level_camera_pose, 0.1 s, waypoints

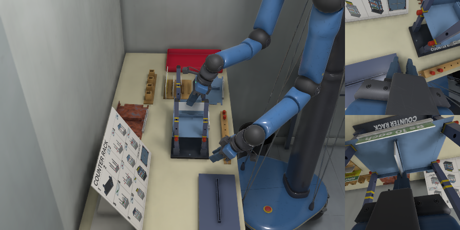R 74 1043 1377, -42 91 2, -4 0 -100, 2. L 166 1118 1119, -57 77 30, 46 -1 89, 25. Base. Camera 1246, 0 63 78, 100 0 0
R518761594458591502496500400002 L541780530443577530546499589025 B500500500

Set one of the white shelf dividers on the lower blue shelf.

R519764594458591501497500400000 L541779530 B499500500
